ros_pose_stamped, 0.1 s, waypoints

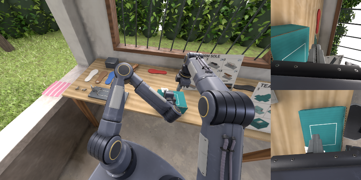R 572 14 152, 0 0 -100, -93 -38 0, 0. L 524 84 130, 87 36 -34, 32 13 94, 0. Base. Head 31 48. Camera 41 41 637, 58 34 -74, 51 -86 0
right_pose: {position: {x: 0.5724, y: 0.0137, z: 0.1518}, orientation: {x: -0.830, y: 0.557, z: 0.000, w: 0.000}}
right_gripper: {position: 0.0000}
left_pose: {position: {x: 0.5236, y: 0.0844, z: 0.1301}, orientation: {x: 0.457, y: 0.680, z: 0.477, w: 0.319}}
left_gripper: {position: 0.0002}
base: {forward: 0.0000, left: 0.0000, turn_left: 0.000}
head: {pan: 0.533, tilt: 0.835}

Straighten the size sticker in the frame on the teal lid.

right_pose: {position: {x: 0.5729, y: 0.0139, z: 0.1515}, orientation: {x: -0.833, y: 0.554, z: 0.000, w: 0.001}}
right_gripper: {position: 0.0003}
left_pose: {position: {x: 0.5136, y: 0.0536, z: 0.1306}, orientation: {x: 0.473, y: 0.681, z: 0.460, w: 0.318}}
left_gripper: {position: 0.0000}
